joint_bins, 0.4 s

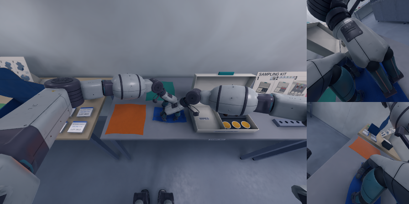R joints 82 55 -100 111 94 -40 -42, 518 -120 21, -1 0 -100, 4 100 0, 44, tips 21 26 153, 30 90 154, 6 90 154. L joints 83 24 -97 90 92 -43 -33, 607 -126 20, 0 0 -100, 3 100 0, 44, tips 21 -26 153, 30 -90 154, 6 -90 154. Torso joints 547. Base. Head 0 50. Camera 133 0 672, 64 0 -77, 0 -100 0

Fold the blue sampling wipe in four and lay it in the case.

128 128 128 127 128 128 127 90 129 131 128 128 127 128 128 127 128 128 128 128 127 128 128 128 95 128 128 128 128 128 129 128 128 128 128 128 128 128 128 128
